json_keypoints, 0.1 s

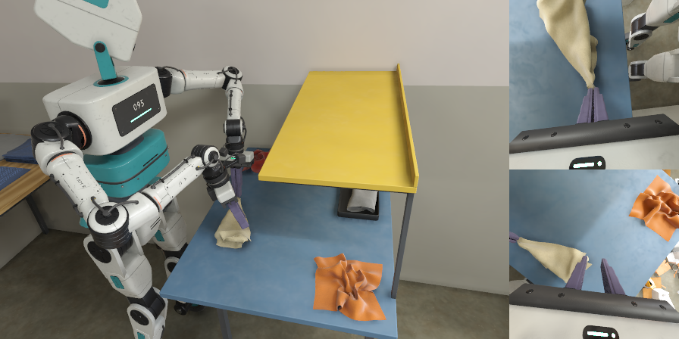R 467 -37 125, 24 18 -95, 61 -79 0, 34. L 337 195 44, 2 -17 -98, -99 -11 0, 2. Base. Camera 887 -815 841, -36 77 -52, 92 37 -9
{"right": {"points": [438.0, -58.6, 239.8, 450.4, -15.7, 125.2, 483.1, -58.4, 125.4]}, "left": {"points": [334.7, 216.1, 162.5, 326.3, 194.1, 44.3, 348.1, 196.5, 44.4]}, "base": [0.0, 0.0, 0.000]}

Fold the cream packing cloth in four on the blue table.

{"right": {"points": [439.1, -54.3, 236.9, 444.0, -9.3, 121.3, 486.7, -56.7, 122.3]}, "left": {"points": [334.8, 216.2, 162.5, 324.9, 193.9, 44.3, 349.5, 196.7, 44.4]}}
